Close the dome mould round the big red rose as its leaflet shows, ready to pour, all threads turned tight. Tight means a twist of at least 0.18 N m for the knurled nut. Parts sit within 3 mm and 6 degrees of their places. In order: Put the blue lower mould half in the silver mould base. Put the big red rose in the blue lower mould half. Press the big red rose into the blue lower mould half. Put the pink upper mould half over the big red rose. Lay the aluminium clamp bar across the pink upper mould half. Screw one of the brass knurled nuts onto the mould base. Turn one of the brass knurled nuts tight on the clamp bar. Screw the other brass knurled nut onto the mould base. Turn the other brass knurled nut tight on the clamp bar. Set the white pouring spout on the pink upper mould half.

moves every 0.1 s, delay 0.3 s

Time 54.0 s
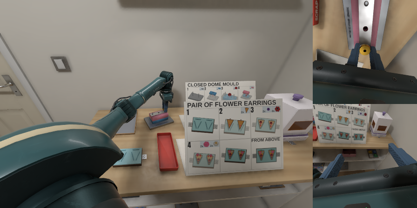C531 R607543220514534593592461500110e581590138 L512604399501600500497500600025e464568344 E544531

L501502501500557499500
L501502501500557499500
L501502501500557500500
L501502501500557500500e499498500
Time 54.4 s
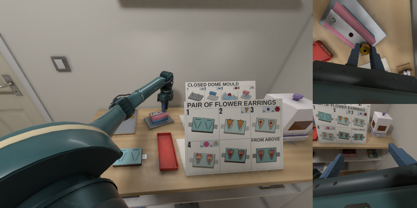C531 R607543220514534593592461500110e581590138 L512604399502600500572499569025e462565345 E544531

L501502501500557499500
L501502501500557499500
L501502501500557500500
L501502501500557500500
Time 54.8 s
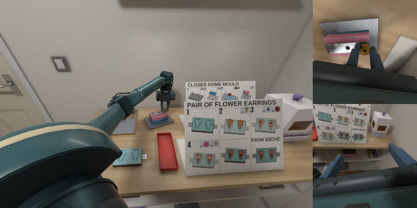C531 R607543220514534593592461500110e581590138 L512604399501600500598499482025e462564345 E544531

L501502501500556499500
L501502501500556499500
L501502501500549499510
L501502501500509500508
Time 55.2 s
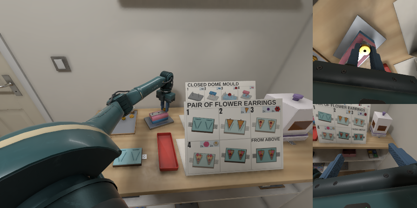C531 R607543220514534593592461500110e581590138 L512604399501600500561499421025e461562346 E544531

L501501501500466500500
L500499500500445500500e502506498
L500499500500441500500
L500500500500440500500
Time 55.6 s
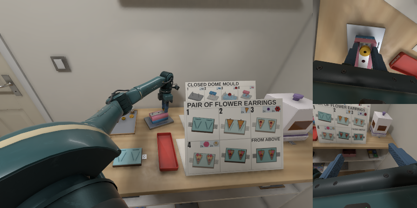C531 R607543220514534593592461500110e581590138 L512604399501600500548499412033e461561346 E544531

L500500500500440500500
L500499499500441500500
L500500499500441501500
L500500500500441501500
